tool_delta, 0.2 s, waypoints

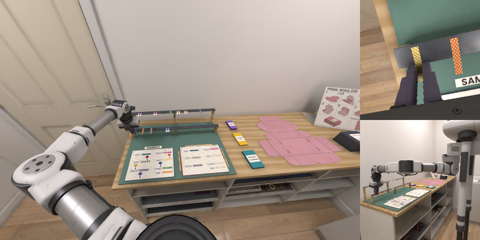R -297 542 553, 0 98 21, 100 -1 9, 10. Base. Camera 1477, 0 63 78, 100 0 0

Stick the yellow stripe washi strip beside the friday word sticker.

R501500490500500500497 B500500500
